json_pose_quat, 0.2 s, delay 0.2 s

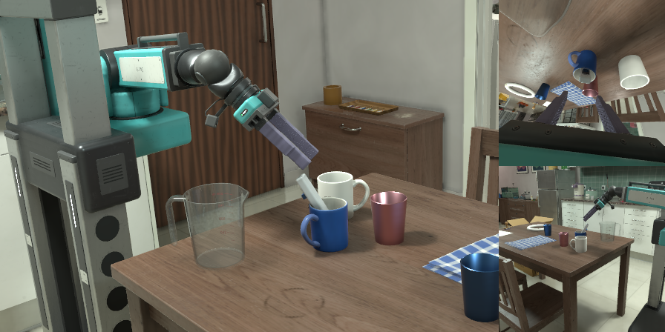R 60 -677 197, 38 -60 -71, 82 57 -4, 70. Camera -869 -1676 610, 59 75 -30, 77 -63 -8
{"arm": {"position": [0.060, -0.677, 0.197], "rotation": [0.330, 0.423, 0.822, -0.193], "gripper": 0.070}}

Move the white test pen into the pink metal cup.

{"arm": {"position": [0.059, -0.677, 0.193], "rotation": [0.328, 0.421, 0.824, -0.190]}}
